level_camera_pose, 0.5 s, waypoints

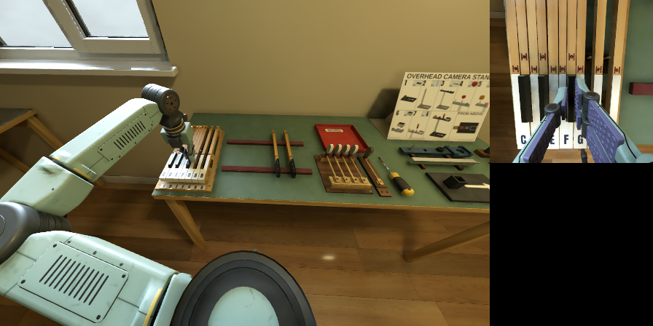R -216 441 459, 2 99 17, 100 -1 -4, 9. Camera 517, 0 73 69, 100 0 0
R446610365502599517600499496009

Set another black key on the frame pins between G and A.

R446610365502599517600499496024
